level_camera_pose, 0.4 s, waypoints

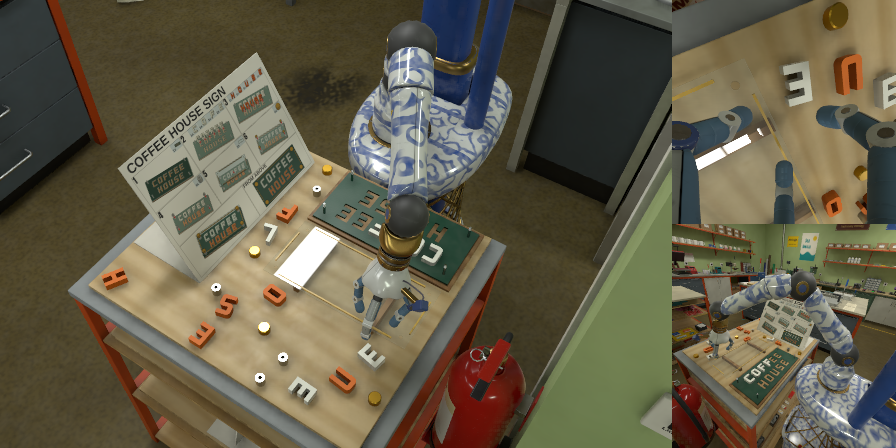R 84 1134 659, -18 95 -26, -97 -21 -8, 64, tips 0 -40 147, 35 20 146, -34 20 147. Base. Camera 1209, 1 79 62, 100 -1 0
R521784415482595474403479492064t500500500i500500500m500500500 B500500500

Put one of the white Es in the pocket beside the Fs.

R518785398471591469406479527065
